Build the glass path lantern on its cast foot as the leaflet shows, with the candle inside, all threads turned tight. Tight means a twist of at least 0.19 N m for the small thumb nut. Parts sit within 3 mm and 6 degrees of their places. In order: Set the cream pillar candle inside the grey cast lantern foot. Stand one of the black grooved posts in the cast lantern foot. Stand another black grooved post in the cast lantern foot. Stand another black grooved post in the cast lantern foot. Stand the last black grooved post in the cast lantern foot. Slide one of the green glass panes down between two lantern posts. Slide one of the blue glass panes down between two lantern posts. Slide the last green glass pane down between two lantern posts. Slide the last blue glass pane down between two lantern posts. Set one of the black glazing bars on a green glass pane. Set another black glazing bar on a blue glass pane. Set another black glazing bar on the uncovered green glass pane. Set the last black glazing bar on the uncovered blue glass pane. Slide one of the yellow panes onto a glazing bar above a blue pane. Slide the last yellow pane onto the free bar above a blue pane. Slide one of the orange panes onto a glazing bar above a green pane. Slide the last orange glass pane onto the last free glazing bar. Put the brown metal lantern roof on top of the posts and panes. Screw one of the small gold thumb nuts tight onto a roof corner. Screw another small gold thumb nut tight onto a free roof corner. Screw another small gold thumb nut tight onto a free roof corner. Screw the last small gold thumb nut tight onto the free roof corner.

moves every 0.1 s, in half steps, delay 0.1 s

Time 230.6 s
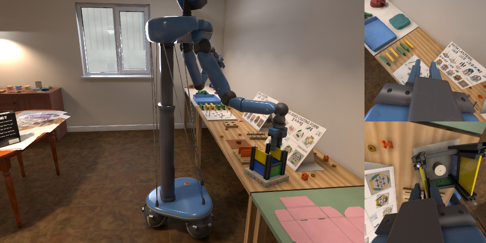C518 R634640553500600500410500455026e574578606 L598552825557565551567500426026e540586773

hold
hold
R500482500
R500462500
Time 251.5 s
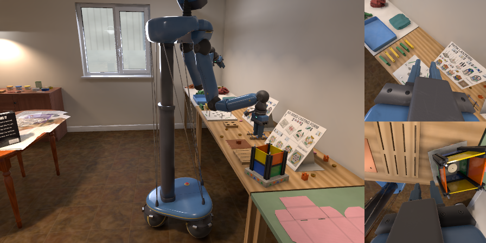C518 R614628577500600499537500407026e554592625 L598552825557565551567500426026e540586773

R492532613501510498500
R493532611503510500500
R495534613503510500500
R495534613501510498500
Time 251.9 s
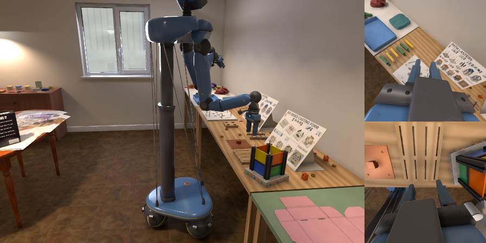C518 R612635602500600499530500405056e542595636 L598552825557565551567500426026e540586773

R494534614500508500500
R495534613502508501500
R495536613503510500500
R495540613503510500500
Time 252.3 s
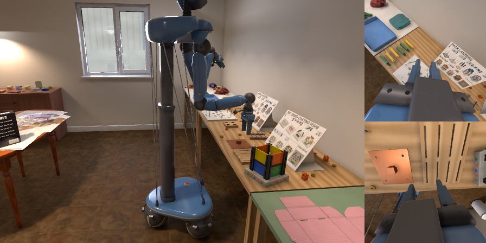C518 R611642628499600499523499403056e533595641 L598552825557565551567500426026e540586773

R495544610501510498500
R495548600501510498500
R497550586503510500500
R498550558503508500500
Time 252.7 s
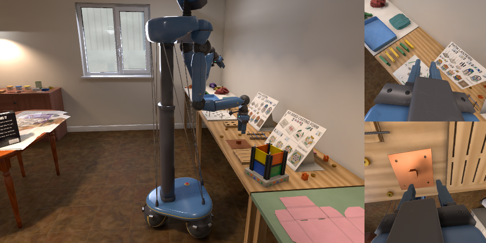C518 R610650649500600499516499401056e531595640 L598552825557565551567500426026e540586773

R500546528
R501540511
R500530503
R500516500
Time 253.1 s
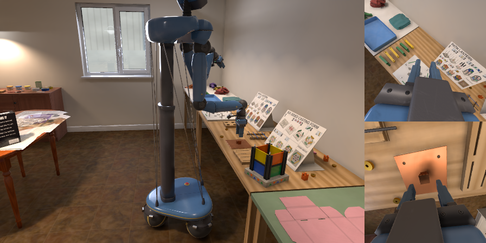C518 R609662660500600500512500401056e532595641 L598552825557565551567500426026e540586773

hold
hold
hold
R500500500500502500500
hold
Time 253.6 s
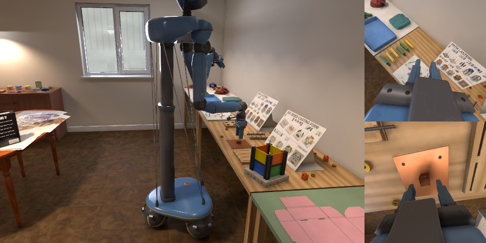C518 R609664660500600500512500401056e532595641 L598552825557565551567500426026e540586773

hold
R500512500
R500526503500502500500
R500540503
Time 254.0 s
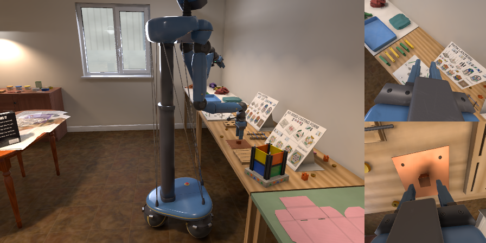C518 R609666660500600500511500401056e533595641 L598552825557565551567500426026e540586773

R499548502
R498540499
R498526499500500500460
R500514500
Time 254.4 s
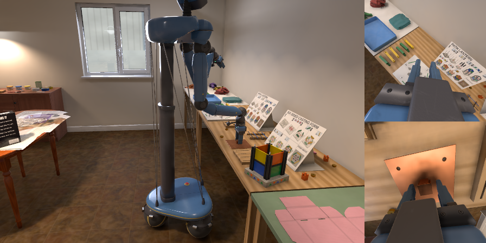C518 R609675660500600500510500401056e534595641 L598552825557565551567500426026e540586773

hold
hold
hold
hold
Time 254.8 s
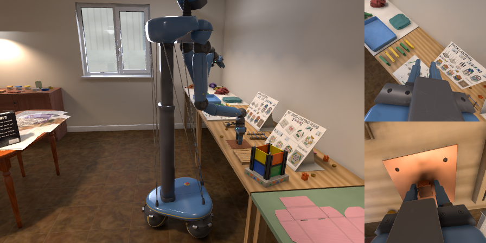C518 R609676660500600500510500401038e535595641 L598552825557565551567500426026e540586773

hold
hold
R500484500500502500500
R501464496500506500500
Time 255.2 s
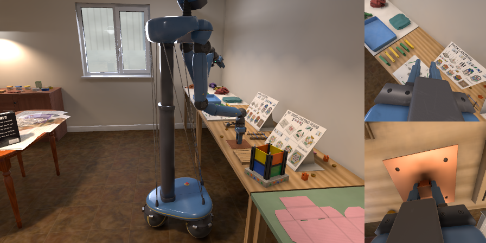C518 R609676660500600500510500400032e535595641 L598552825557565551567500426026e540586773

R510440482500518500500
R518424466500530500500
R529420443500538500500
R540426424500542500500
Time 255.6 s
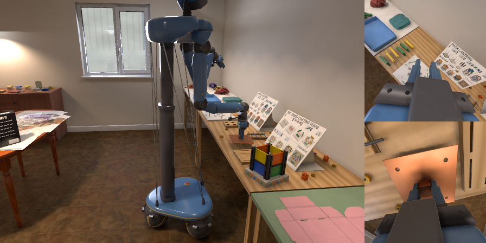C518 R612662655500600500493500400032e534595641 L598552825557565551567500426026e540586773

R547434412498542499500
R549442406498540499500
R549448403500538500500
R549450403499538502500
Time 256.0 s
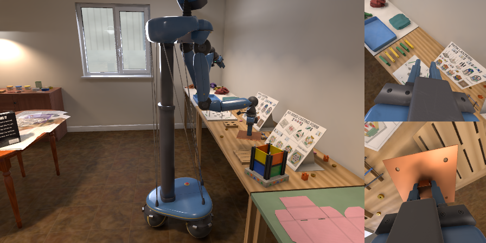C518 R622649635500600501462501407032e541595640 L598552825557565551567500426026e540586773

R550452402497538500500
R553454401498538499500
R549454403500538500500
R550454402500538500500
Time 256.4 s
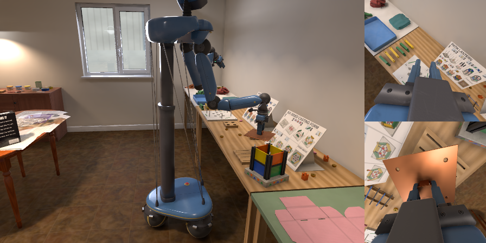C518 R634639613500600500437500423032e555592635 L598552825557565551567500426026e540586773

R550454402498536499500
R549454406498536499500
R545456415498534499500
R538462425498528499500
